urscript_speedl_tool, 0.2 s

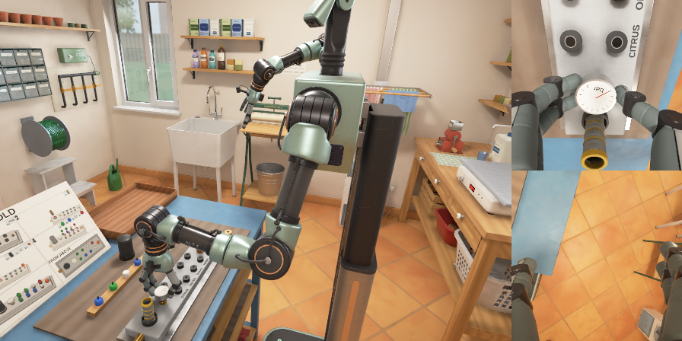R -45 302 1337, -35 90 26, -6 -29 95, 126, tips 0 -75 146, 12 74 147, -12 74 147. L -250 659 642, 1 100 0, 95 0 -31, 33, tips 0 26 145, 12 -24 146, -12 -25 146. Base. Camera 745, 1 39 92, 100 -3 0

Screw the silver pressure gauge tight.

speedl(in_tool([0.000, 0.000, 0.000, 0.00, 0.00, 0.00]), a=5) # right
rq_move(0) # right
set_thumb([0.000, 0.000, 0.000]) # right
set_index([0.000, 0.000, 0.000]) # right
set_middle([0.000, 0.000, 0.000]) # right
speedl(in_tool([-0.005, 0.002, 0.000, 0.03, 0.02, 2.11]), a=5) # left
rq_move(217) # left
set_thumb([0.000, 0.000, 0.000]) # left
set_index([0.000, 0.000, 0.000]) # left
set_middle([0.000, 0.000, 0.000]) # left
set_base([0.000, 0.000, 0.00])
